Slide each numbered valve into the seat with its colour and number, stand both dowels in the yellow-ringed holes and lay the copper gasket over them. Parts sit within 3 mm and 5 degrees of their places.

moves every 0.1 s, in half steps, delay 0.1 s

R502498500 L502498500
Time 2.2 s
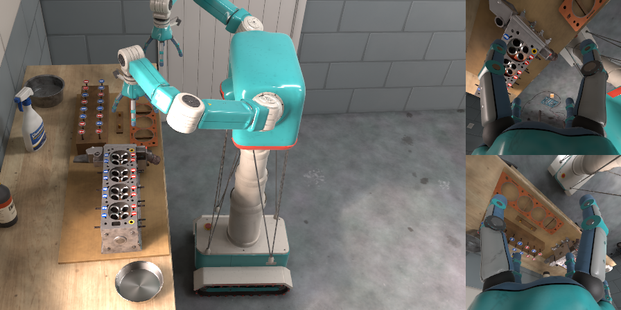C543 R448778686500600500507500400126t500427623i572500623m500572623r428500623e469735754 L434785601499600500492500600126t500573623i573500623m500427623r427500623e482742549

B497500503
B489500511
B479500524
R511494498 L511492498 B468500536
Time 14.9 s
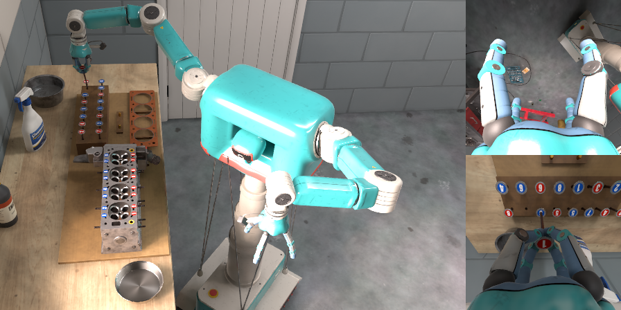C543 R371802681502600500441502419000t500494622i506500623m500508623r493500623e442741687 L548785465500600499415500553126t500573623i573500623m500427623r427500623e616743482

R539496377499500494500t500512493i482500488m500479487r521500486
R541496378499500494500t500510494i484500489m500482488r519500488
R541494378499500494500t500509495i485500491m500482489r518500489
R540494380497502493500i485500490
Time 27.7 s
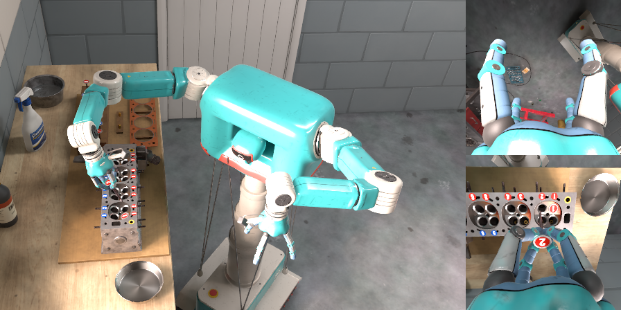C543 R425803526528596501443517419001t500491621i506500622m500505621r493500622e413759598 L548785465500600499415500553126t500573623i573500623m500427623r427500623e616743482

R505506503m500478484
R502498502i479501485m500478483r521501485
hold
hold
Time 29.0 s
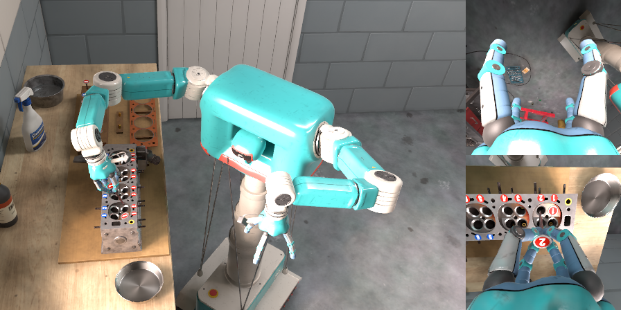C543 R426806526527596499443515419001t500491621i506500622m500505621r493500622e413761599 L547785465500600499415500553126t500573623i573500623m500427623r427500623e616743482

R512532503e497508503
R514538503
R516542503
R518546504
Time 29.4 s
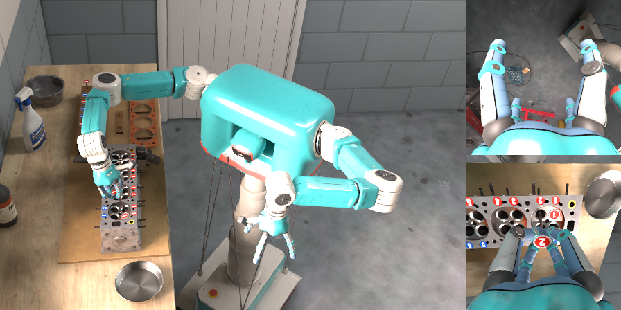C543 R429814527525597498442513419001t500490621i506500622m500505621r493500622e412763600 L547785465500600499415500553126t500573623i573500623m500427623r427500623e617742482

R518544504
R511528504
hold
hold
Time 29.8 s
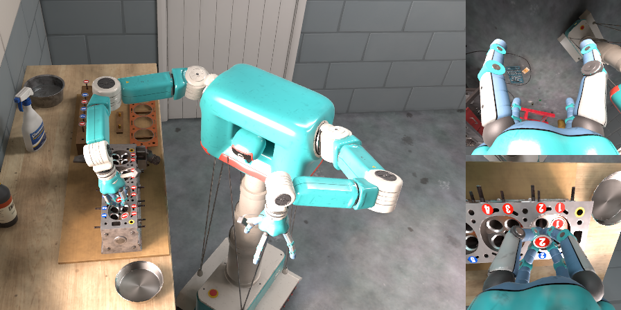C543 R431822527525597498442513419001t500490621i506500622m500504621r493500622e412767600 L547785465500600499415500553126t500573623i573500623m500427623r427500623e617743482

Ri479501486m500476481r520501487
Rt500509495i484501490m500481487r516501491
R502500502t500503498i494500497m500493496r506500497
R502502502t500499500i501500500m500501500r499500500
R503502503t500498500i502500500m500502500r498500500
R504502501t500497500i503500500m500503500r497500500
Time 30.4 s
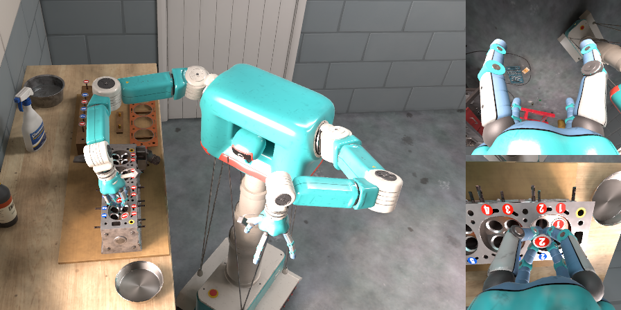C543 R431823527525597498442513419004t500489622i507500623m500506622r491500623e412767600 L547785465500600499415500553126t500573623i573500623m500427623r427500623e617743482

Rt500496500i504500500m500504500r496500500
R502500502t500487501i516500500m500517501r486500500
Rt500482501i520500500m500521501r481500500
R500494502t500486501i518500500
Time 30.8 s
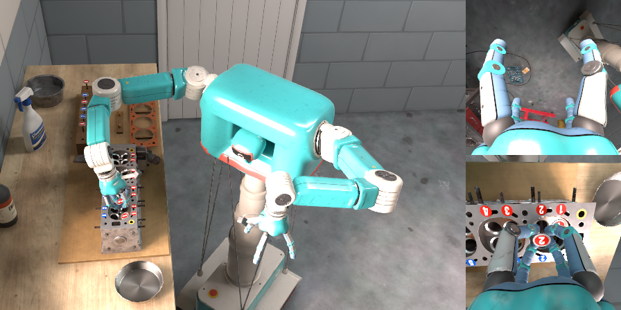C543 R432824527525597498442513419021t500480622i515500623m500515622r484500623e412768600 L547785465500600499415500553126t500573623i573500623m500427623r427500623e617743482

R492474507500500502500t500494500
R485456521t500499500
R474464562499500504500
R464480603499500506500m500501500e477474597
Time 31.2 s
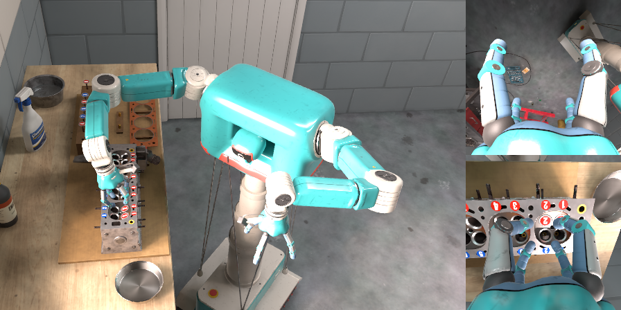C543 R429818531524597498442512419044t500470623i529500623m500528623r471500623e411766602 L548785465500600499415500553126t500573623i573500623m500427623r427500623e617743482

R459494624501500506500e482470621
R460498628501500506500m500501500e492474621
R463500627503500507500
R461502627503500507500
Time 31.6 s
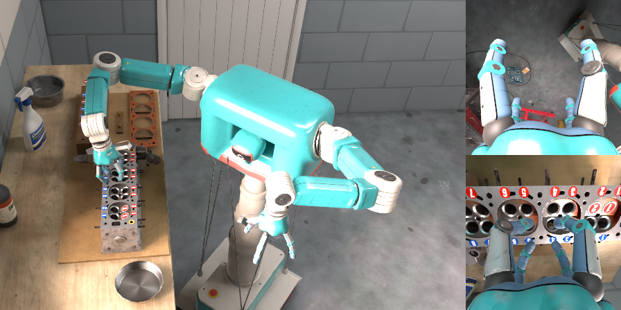C543 R420817557519598498441509420045t500470623i530500623m500529623r470500623e407760627 L548785465500600499415500553126t500573623i573500623m500427623r427500623e616743482

R461502627501500506500
R461500625500500508500
R461500625502498509500
R461500627503500507500
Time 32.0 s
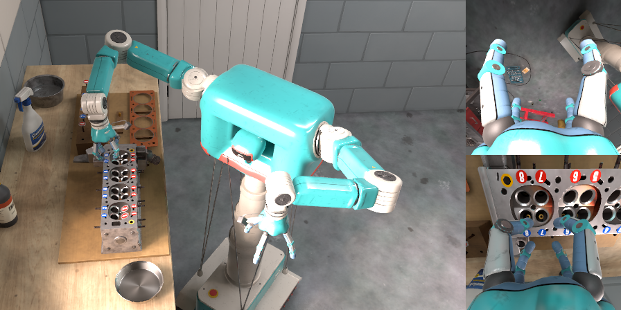C543 R411818584513599498441506419046t500470623i530500623m500530623r470500623e413753653 L547785465500600499415500553126t500573623i573500623m500427623r427500623e616743482

R461502627501500506500
R461504627500500508500
R461504627500500508500
R461506625503500507500e562470552
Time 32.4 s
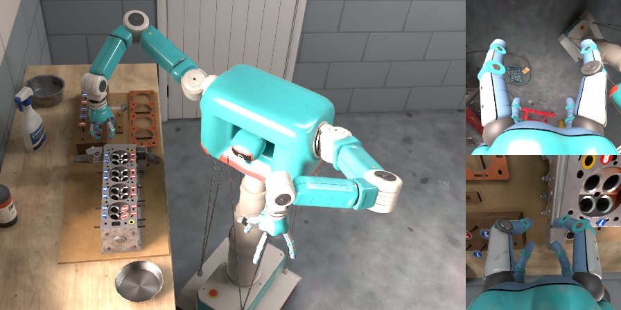C543 R402819612508600499441504419046t500470623i530500623m500530623r470500623e426743672 L548785465500600499415500553126t500573623i573500623m500427623r427500623e616743482

R459508624503500507500
R459512624500500508500
R461516623501500506500
R466522611503500507500
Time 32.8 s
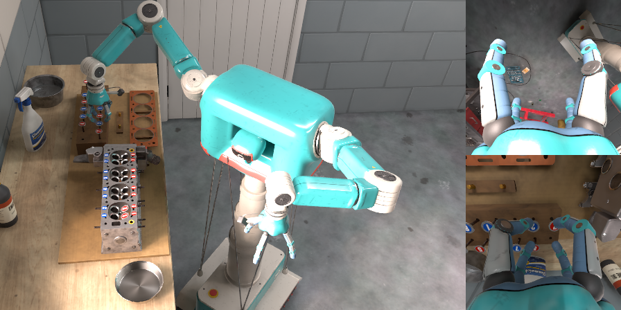C543 R394821639503600499441501420046t500470623i530500623m500530623r470500623e439737682 L548785465500600499415500553126t500573623i573500623m500427623r427500623e616743482

R476534573
R489540534
R498526510
R500508502500500502500
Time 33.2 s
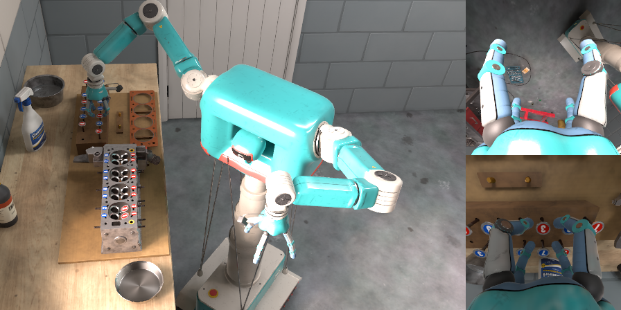C543 R389829653501600500441500420046t500470623i530500623m500530623r470500623e442736684 L547785465500600499415500553126t500573623i573500623m500427623r427500623e616743482

hold
hold
hold
hold
R500498498
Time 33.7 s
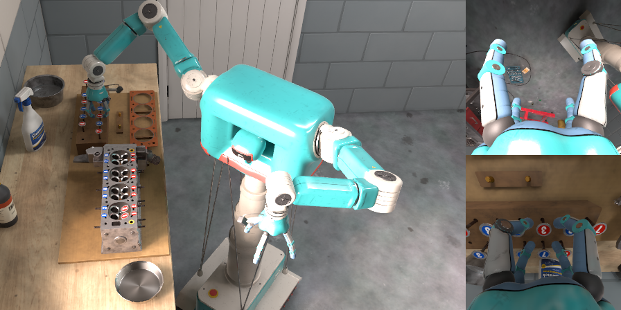C543 R389829653500600500441500420046t500470623i530500623m500530623r470500623e441736684 L548785465500600499415500553126t500573623i573500623m500427623r427500623e616743482

R501498496
R500498498
hold
hold
R502514500t500504500i496500500m500496500r504500500
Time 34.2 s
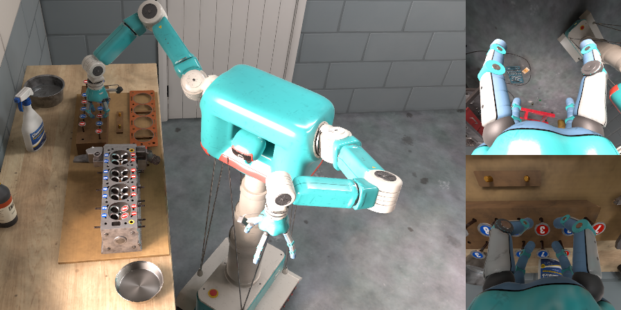C543 R389829652500600500441500419046t500470623i530500623m500530623r470500623e441736683 L548785465500600499415500553126t500573623i573500623m500427623r427500623e616743482

R502530500
R500532500t500504500m500496500r504500500
R500526502t500504500i496500500m500496500r504500500
R502514502t500504500i496500500m500496500r504500500
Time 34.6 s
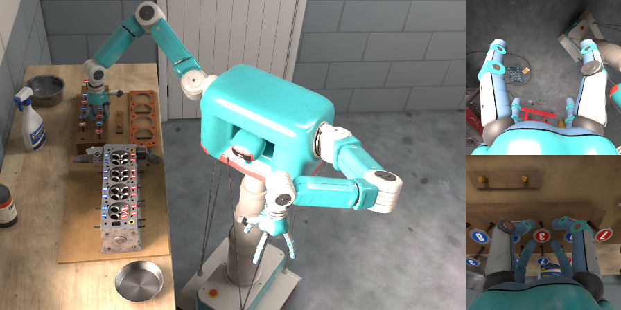C543 R389835652500600500441500419039t500474623i526500623m500526623r474500623e439738682 L547785465500600499415500553126t500573623i573500623m500427623r427500623e616743482

R502504502t500504500i496500500m500496500r504500500
R500500500t500504500i496500500m500495500r504500500
Rt500504500i496500500r504500500
Rt500504500i496500500m500495500r504500500
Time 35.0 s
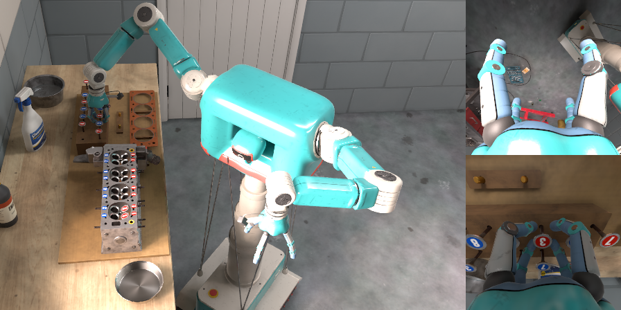C543 R389837652500600500441500420030t500479623i522500623m500522623r478500623e437738682 L548785465500600499415500553126t500573623i573500623m500427623r427500623e616743482

Rt500504500i496500500m500495500r504500500
R502494500t500504500i496500500m500495500r504500500
R502488502t500504500i496500500m500495500r504500500
R500464502t500504500i496500500m500495500r504500500
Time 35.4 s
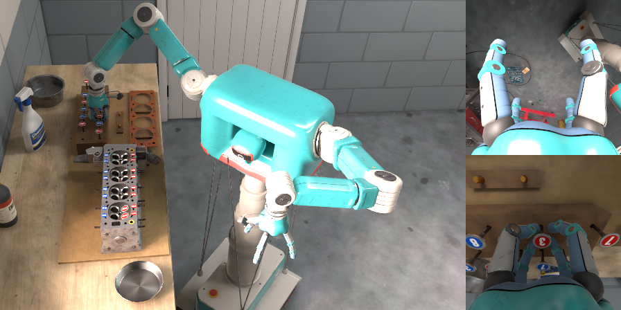C543 R389837652500600500441500419020t500484623i518500623m500517623r482500623e438738682 L548785465500600499415500553126t500573623i573500623m500427623r427500623e616743482

R500436500t500504500i495500500m500495500r505500500e529490518
R502410500t500499500i495500500m500500499r505500500
R502394498t500499500i495500500m500501499r505500500
R508386483500500498500i495500500r505500500
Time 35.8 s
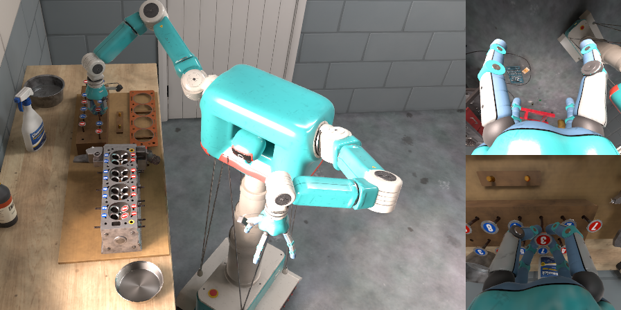C543 R389824652500600500441500420013t500487623i513500623m500513624r487500623e443736685 L547785465500600499415500553126t500573623i573500623m500427623r427500623e616743482

R513390460501500496500i495500500r505500500
R522422425499500494500t500503499i495500498m500496499r505500498
R530460396500500492500t500509495i487500492m500487494r513500492
R534484380500500492500t500515492i480500486m500479488r520500486
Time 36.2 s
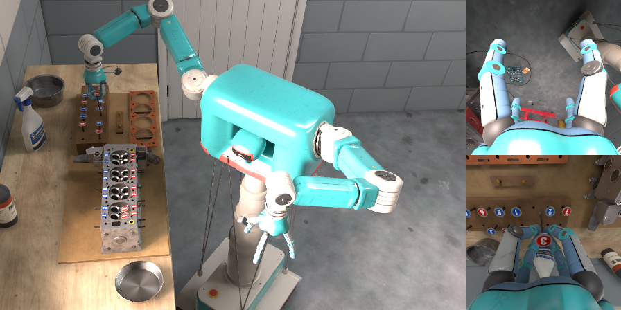C543 R392803643502600500441501420015t500486623i509500624m500514623r490500624e447733686 L548785465500600499415500553126t500573623i573500623m500427623r427500623e616743482

R535492377500500492500t500514491i479500484m500480487r521500484
R535494377498500491500t500510493m500484489
R535494377498500489500t500509494m500485490r520500486
R534492378498500489500t500509495i481500486
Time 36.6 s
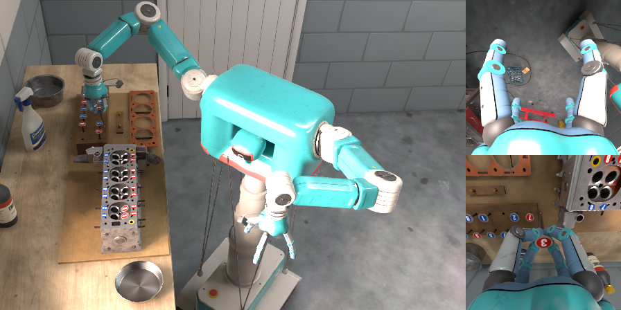C543 R400801616508600500441505419001t500493620i507500621m500507620r493500621e433738677 L548785465500600499415500553126t500573623i573500623m500427623r427500623e616743482

R534492378500500492500
R536492379500500492500
R536494379498500491500
R534494378498500491500e452538389
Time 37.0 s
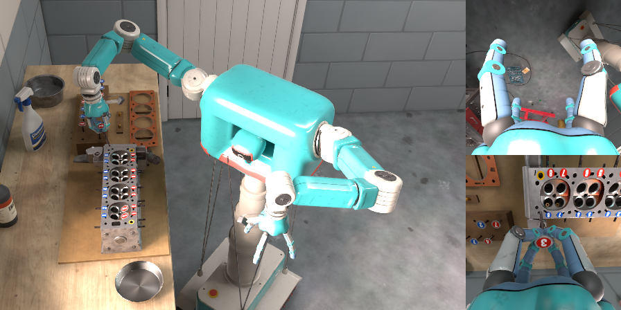C543 R407800589515599500441509419001t500492620i507500621m500507620r493500621e416749659 L548785465500600499415500553126t500573623i573500623m500427623r427500623e617743482

R534492378500500492500e464532382
R537492377500500492500
R536496379498500491500
R537500385498500491500
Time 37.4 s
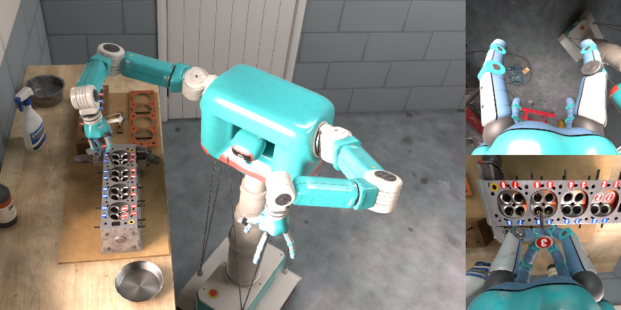C543 R415799562521598500442513420001t500492620i507500621m500507620r493500621e408757633 L548785465500600499415500553126t500573623i573500623m500427623r427500623e616743482

R537508395499500494500
R531522433
R522532474498500500500
R511524498
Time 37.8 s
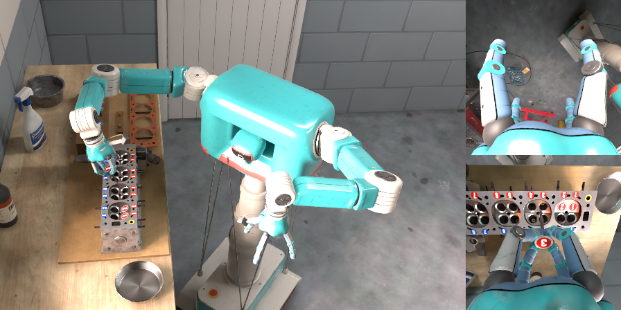C543 R422802540526597500443515419001t500492620i507500621m500507620r493500621e409762611 L548785465500600499415500553126t500573623i573500623m500427623r427500623e616743482

hold
hold
hold
hold
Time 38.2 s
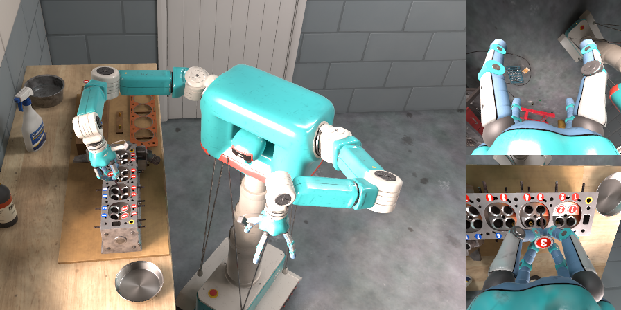C543 R424805539526597499443515419001t500492620i507500621m500507620r493500621e409764611 L548785465500600499415500553126t500573623i573500623m500427623r427500623e616743482

hold
R501496504
R501496504
R501496504
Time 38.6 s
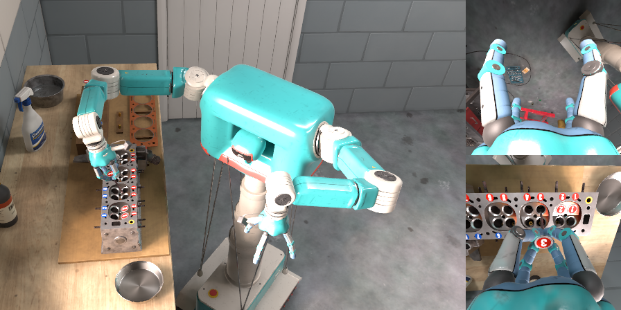C543 R424805540526597499443515419001t500492620i507500621m500507620r493500621e409764612 L548785465500600499415500553126t500573623i573500623m500427623r427500623e616743482

hold
hold
hold
R508514502
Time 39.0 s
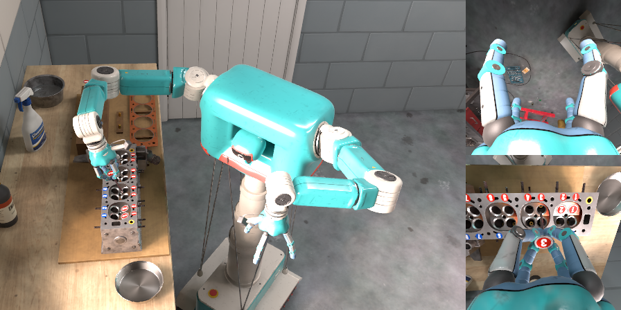C543 R424805540526597499443515419001t500492620i507500621m500507620r493500621e409764612 L547785465500600499415500553126t500573623i573500623m500427623r427500623e616743482

R514532503500502502500
R518544504499500504500
R518548504
R519556506500500500500e497516505
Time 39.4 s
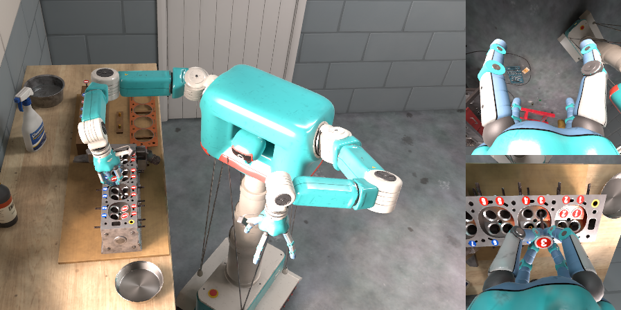C543 R426813540524597499442513419001t500492620i507500621m500507620r493500621e408766613 L547785465500600499415500553126t500573623i573500623m500427623r427500623e616743482

R519554506e499518504
R513532505
hold
R502498500
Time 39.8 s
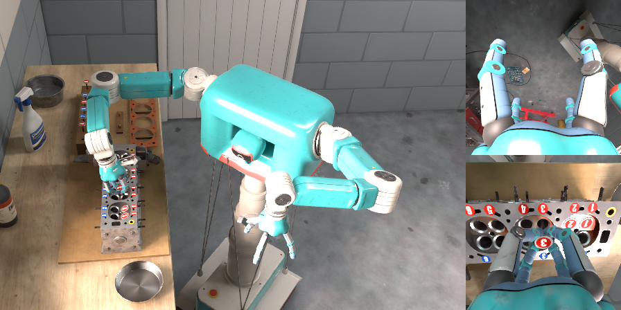C543 R429822541525597499442514420001t500492620i507500621m500507620r493500621e408770613 L547785465500600499415500553126t500573623i573500623m500427623r427500623e616743482

hold
Rt500507496i485500490m500489493r515500490
R502498502t500502499i495500497m500496498r506500497
R502502502t500499500i501500500m500501500r499500500
R503502503t500498500i502500500m500502500r498500500
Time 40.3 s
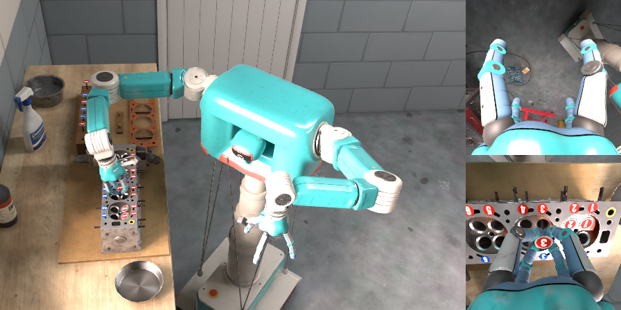C543 R429822541525597499442514419002t500492620i507500621m500508620r493500621e408771613 L547785465500600499415500553126t500573623i573500623m500427623r427500623e616743482

R503502503t500497500i503500500m500503500r497500500
Rt500496500i504500500m500504500r496500500
R502500500t500486502i515500501m500515502r484500501
R502500500t500478502i523500501m500523502r477500501
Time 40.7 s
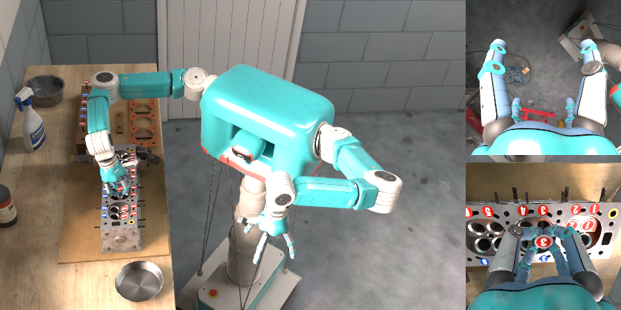C543 R430823541525597499442514420009t500489621i510500621m500511620r490500622e408771614 L547785465500600499415500553126t500573623i573500623m500427623r427500623e616743482

R500496502t500477502i525500501m500525502r475500501
R490474506t500484501i518500501
R474456515500498502500
R448466544499494506500i505500500r495500500
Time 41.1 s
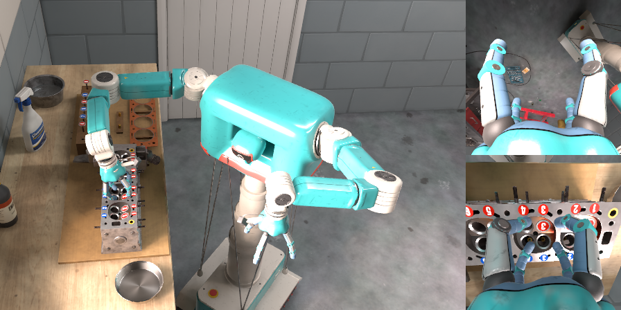C543 R429822541525597499442514419056t500465623i534500623m500535623r466500623e408770614 L547785465500600499415500553126t500573623i573500623m500427623r427500623e616743482

R420486575498490510500
R408498593499488512500t500499500
R406502594499486512500
R408506593499486512500
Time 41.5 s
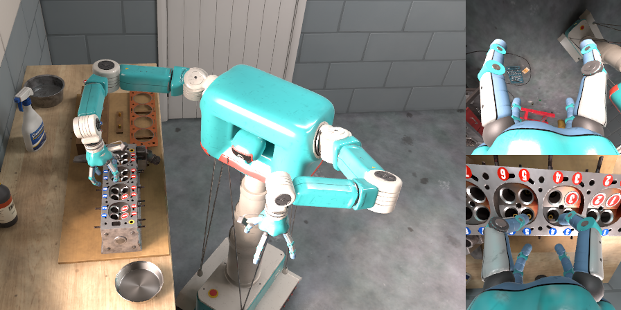C543 R413818555519598499447509416063t500462623i538500623m500538623r462500623e407766628 L547785465500600499415500553126t500573623i573500623m500427623r427500623e616743482

R407506592499488514500e511474574
R407506592499488514500e514470566
R408506593499486512500
R409506591499486512500
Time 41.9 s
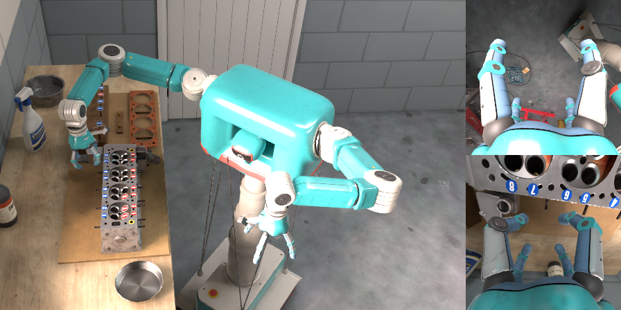C543 R393820575510600500455504411064t500461623i539500623m500538623r461500623e409761644 L547785465500600499415500553126t500573623i573500623m500427623r427500623e616743482

R414504584499488512500
R432502567500490510500
R455502548501494506500
R478500524499496504500
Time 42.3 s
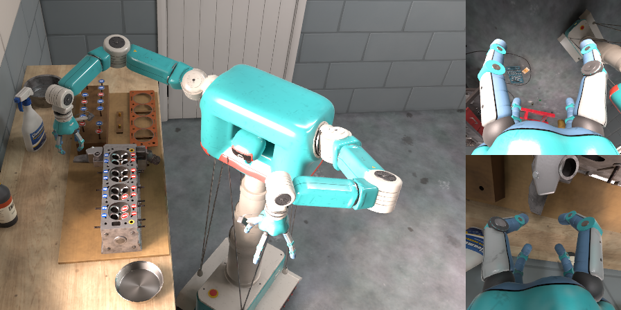C543 R374821593502600500463501407064t500461623i539500623m500538623r461500623e412758653 L547785465500600499415500553126t500573623i573500623m500427623r427500623e616743482

R494498507500498502500
hold
hold
hold
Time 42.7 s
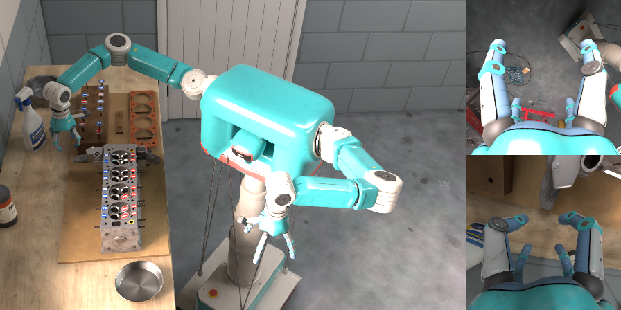C543 R371821596500600500465500406064t500461623i539500623m500538623r461500623e412757655 L548785465500600499415500553126t500573623i573500623m500427623r427500623e616743482

hold
R502498498
hold
hold
hold
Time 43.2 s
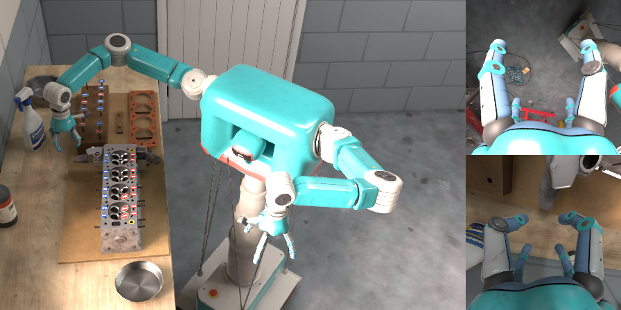C543 R371821595500600500465500406064t500461623i539500623m500538623r461500623e412758654 L548785465500600499415500553126t500573623i573500623m500427623r427500623e616743482

B501500496
B502500483
L500498502 B504500464
R501498506 L497496503 B506499448
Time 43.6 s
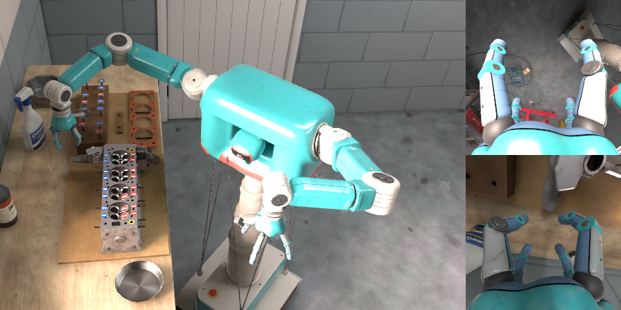C543 R372821600500600500462500407064t500461623i539500623m500539623r461500623e413758656 L543785464500600499417500556126t500573623i573500623m500427623r427500623e615743480

R499500504500502500500 B507497441
R498500502 B508496440
L500500500 B508494446
B506492461
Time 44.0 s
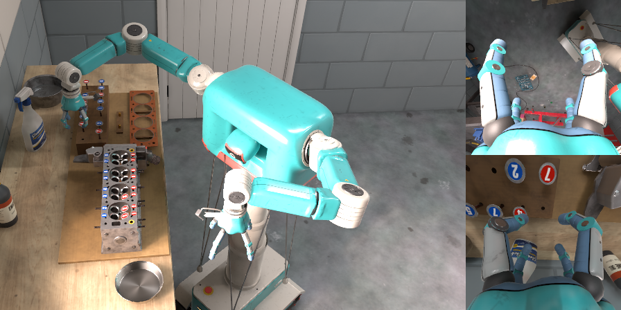C543 R374822630500600500445500417064t500461623i539500623m500539623r461500623e424757676 L517784464500600499429500570126t500573623i573500623m500427623r427500623e592743467

R500498498 L502498500 B503490480
R501496496
R502494498 L508496502
hold
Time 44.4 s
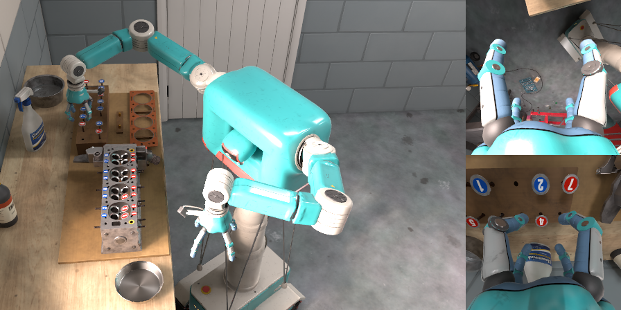C543 R375821637500600500440500420064t500461623i539500623m500539623r461500623e430758683 L509785464500600499433500574126t500573623i573500623m500427623r427500623e580743462

R502498500
hold
hold
hold
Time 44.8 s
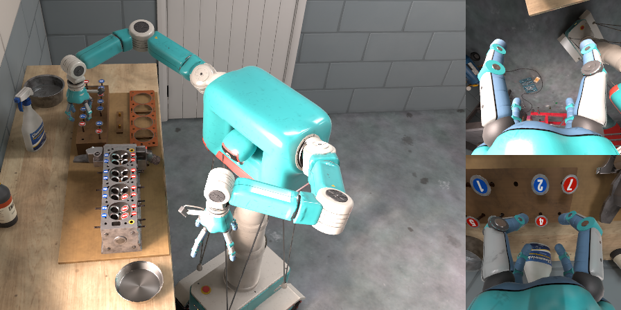C543 R375821637500600500440500420064t500461623i539500623m500539623r461500623e430758683 L510785464500600499433500574126t500573623i573500623m500427623r427500623e581743462

hold
hold
R500504502t500502500i499500500m500499500r501500500 B500500500
R501510504t500505500i495500500m500495500r505500500
